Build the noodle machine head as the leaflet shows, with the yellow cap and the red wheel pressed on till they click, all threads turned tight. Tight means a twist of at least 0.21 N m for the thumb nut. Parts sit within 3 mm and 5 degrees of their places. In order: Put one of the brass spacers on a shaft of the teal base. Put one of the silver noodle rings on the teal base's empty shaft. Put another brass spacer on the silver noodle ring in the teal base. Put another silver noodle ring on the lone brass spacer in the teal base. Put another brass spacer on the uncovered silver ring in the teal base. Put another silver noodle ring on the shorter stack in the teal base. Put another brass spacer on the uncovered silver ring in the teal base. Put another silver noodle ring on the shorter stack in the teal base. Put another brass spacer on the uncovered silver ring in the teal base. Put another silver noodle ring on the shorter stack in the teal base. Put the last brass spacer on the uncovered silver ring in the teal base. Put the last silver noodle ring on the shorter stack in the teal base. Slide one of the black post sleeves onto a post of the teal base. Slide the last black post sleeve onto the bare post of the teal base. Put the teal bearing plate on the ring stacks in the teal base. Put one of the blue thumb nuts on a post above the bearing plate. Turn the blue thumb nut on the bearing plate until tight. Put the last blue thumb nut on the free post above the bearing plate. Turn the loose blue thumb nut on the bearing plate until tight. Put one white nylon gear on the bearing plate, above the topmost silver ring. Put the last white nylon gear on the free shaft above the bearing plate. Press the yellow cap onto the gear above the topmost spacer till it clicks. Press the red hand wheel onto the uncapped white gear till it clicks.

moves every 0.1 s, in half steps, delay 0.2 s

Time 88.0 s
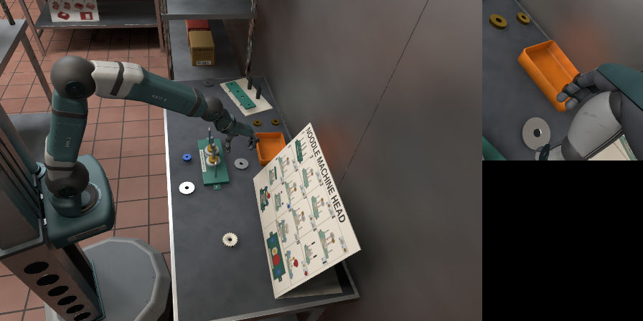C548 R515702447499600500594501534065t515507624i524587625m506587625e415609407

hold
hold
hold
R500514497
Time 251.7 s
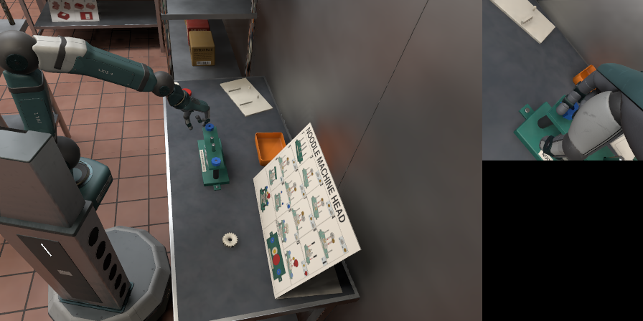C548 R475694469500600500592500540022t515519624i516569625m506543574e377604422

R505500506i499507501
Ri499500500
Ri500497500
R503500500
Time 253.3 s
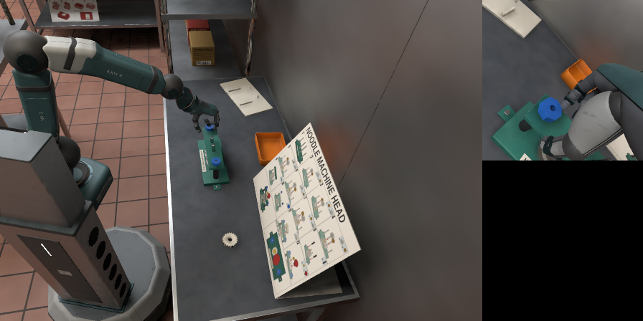C548 R483694464500600500594500534026t515519624i515577625m506544574e382605424

R482500492
R479500497
R479500503
R481500509498496501500i500497500
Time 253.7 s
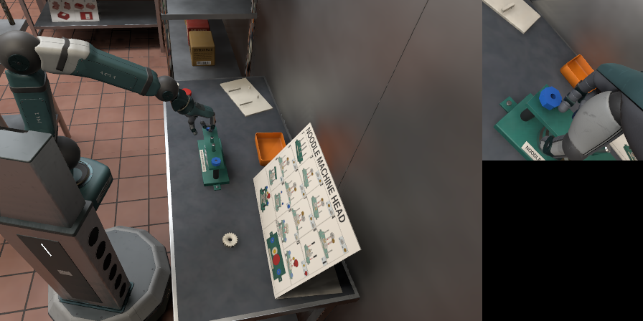C548 R480694461500600500594500533024t515519624i515574625m506544574e378604422

R485500516498494501500i500499501
R489500518500494500500i500501501
R491500521i500503501
R495500525500494500500
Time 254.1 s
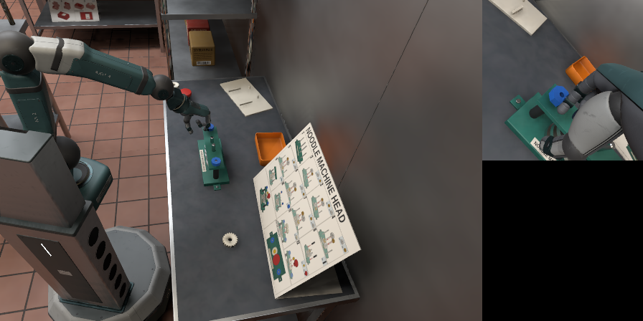C548 R476694463500600500594500535023t515519624i515570625m506543574e375604421

R502500527500494500500i500505501
R506502529500494500500i500506501
R512502526i500508501
R518500524500498500500i500509501
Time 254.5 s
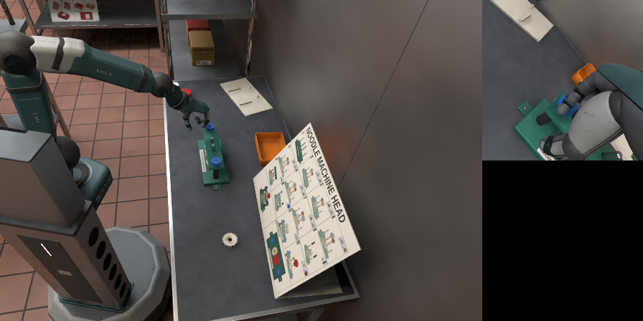C548 R475694467500600500592500539022t515519624i515569625m506543574e376604422

R526500517i499510500
R532500509
R531500497500504500500i499500500
R525500483500506500500i500496500
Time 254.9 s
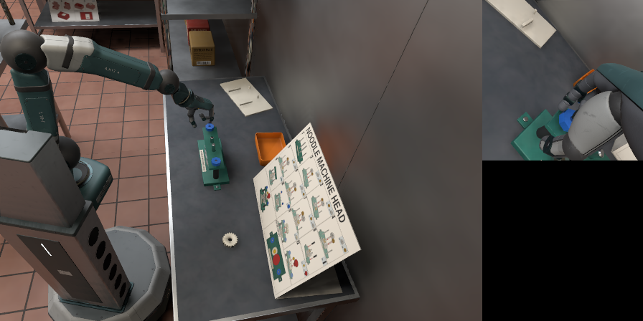C548 R479694471500600500591500541026t515519624i515578626m506544574e380604424

R512500477500506500500
R500500476502506499500
R496500477502506499500
R498500476500504500500i500496499
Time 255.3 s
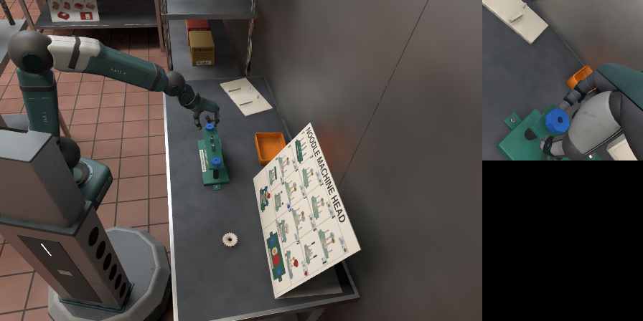C548 R484694468500600500593500537026t515519624i515577626m506544574e384605425

R498500476498504501500
R495500478500504500500i500493499
R489500481i500493500
R484500485500502500500i500493500
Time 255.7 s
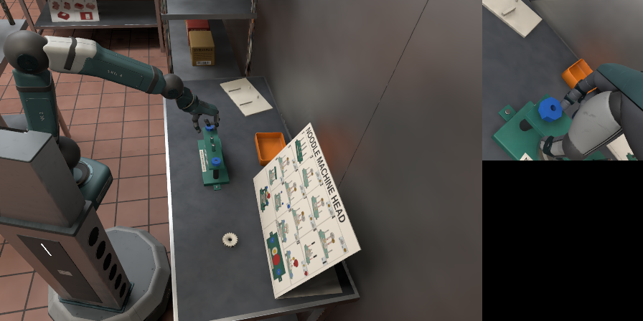C548 R483694464500600500594500534026t515519624i515578625m506544574e382605424

R481500490
R478500496i501494499
R479498503500496500500i500499500
R481500509i500502500
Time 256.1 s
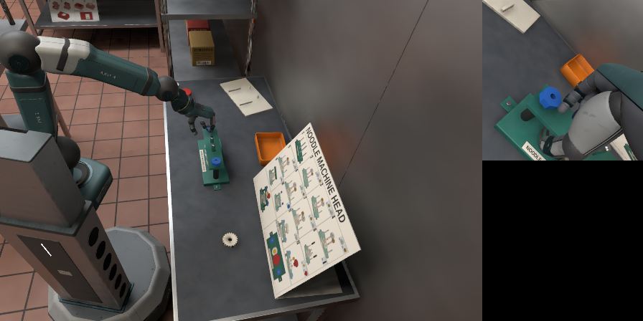C548 R480694461500600500595500532023t515519624i515572625m506543574e378604422

R485500513498496501500i500504500
R489500518498494501500i500503500
R493500522500494500500i500503500
R498500525500494500500i500505501
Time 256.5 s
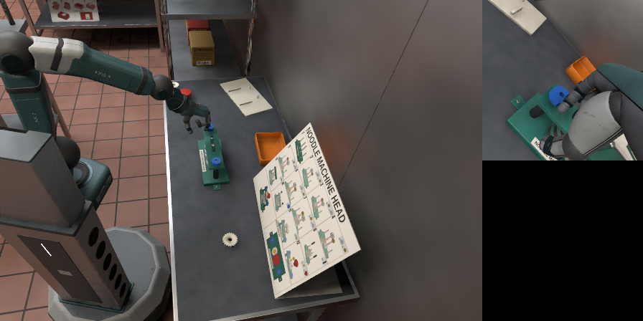C548 R476694463500600500594500535023t515519624i515571625m506544574e375604421

R502500527500494500500
R505502527i500507501
R512500526500496500500i500508501
R515500524500496500500i499510501
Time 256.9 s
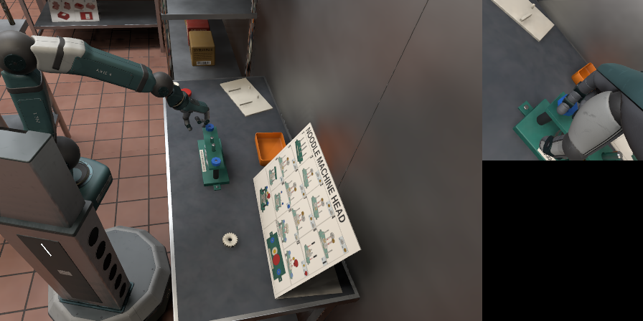C548 R475694467500600500592500539022t515519624i515569625m506544574e376604422

R513500515
R505500506i499507501
Ri500498500
Ri500495499
